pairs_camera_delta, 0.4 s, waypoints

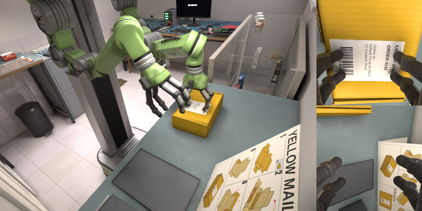R 45 8 545, 51 81 29, 67 -16 -72, 80, tips 18 -48 147, 18 48 147, -18 47 147, -18 -47 147. L 162 -7 732, 16 80 58, 85 19 -50, 74, tips 18 43 146, 18 -46 146, -18 -46 146, -18 42 146. Base. Camera 544, -10 -79 -61

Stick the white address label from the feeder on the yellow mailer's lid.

R: position x=+1 y=+2 z=+0 rotation rx=+0.0 ry=+0.0 rz=+0.0 grip=+1 thumb thumb_x=+0 thumb_y=+0 thumb_z=+0 index index_x=+0 index_y=+0 index_z=+0 middle middle_x=+0 middle_y=+0 middle_z=+0 ring ring_x=+0 ring_y=+0 ring_z=+0 | L: position x=-1 y=-28 z=-4 rotation rx=-1.7 ry=+1.6 rz=-1.5 grip=+10 thumb thumb_x=+0 thumb_y=+3 thumb_z=+0 index index_x=+0 index_y=-13 index_z=+0 middle middle_x=+0 middle_y=-7 middle_z=+0 ring ring_x=+0 ring_y=+4 ring_z=+0 | base forward=+0 left=+0 turn_left=+0.0
